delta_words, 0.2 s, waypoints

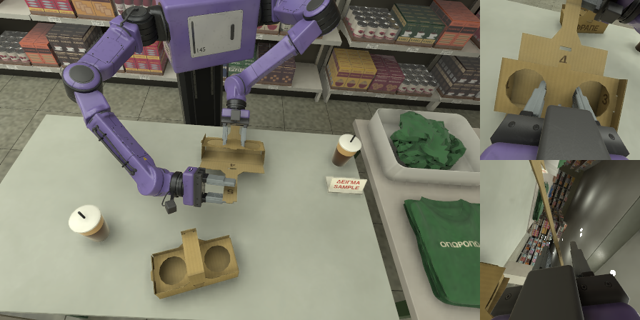R 16 606 335, 99 -7 -14, 2 -85 53, 40. L 26 701 567, -3 55 -83, -100 0 4, 52. Base. Camera 767, 6 81 58, 100 -7 0

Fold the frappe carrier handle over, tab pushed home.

R right 0 close 40 L down 1 tipaway 0 close 9
